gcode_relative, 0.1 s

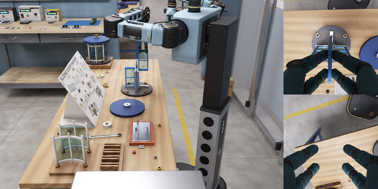R 366 -410 321, 2 2 -100, -26 96 1, 40, tips 19 -28 131, 19 28 131, -19 28 131, -19 -29 131. L 361 -24 257, 0 -2 -100, -49 87 -2, 0, tips 19 7 130, 19 -9 131, -19 -9 130, -19 6 131. Base. Camera -458 1372 755, 46 -77 -44, -86 -51 -1

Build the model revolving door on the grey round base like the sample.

T2 G91 G1 X-0.6 Y0.1 Z-14.5
